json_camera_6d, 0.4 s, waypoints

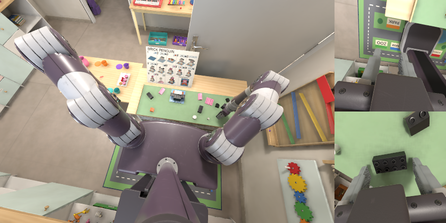R 443 20 907, -1 37 93, 71 -66 26, 81. L -335 -25 749, 0 37 93, 99 16 -6, 36. Base. Camera 898, 0 -36 -93
{"right": {"position": [0.443, 0.020, 0.907], "rotation": [-0.707, -0.660, 0.254, 0.707, -0.657, 0.262], "gripper": 0.081}, "left": {"position": [-0.335, -0.025, 0.749], "rotation": [0.168, -0.918, 0.360, 0.986, 0.156, -0.063], "gripper": 0.036}, "base": [0.000, 0.000, 0.000]}

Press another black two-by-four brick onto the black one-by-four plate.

{"right": {"position": [0.443, 0.025, 0.921], "rotation": [-0.707, -0.660, 0.254, 0.707, -0.658, 0.258], "gripper": 0.081}, "left": {"position": [-0.335, -0.025, 0.749], "rotation": [0.168, -0.918, 0.360, 0.986, 0.156, -0.064], "gripper": 0.036}, "base": [0.000, 0.000, 0.000]}
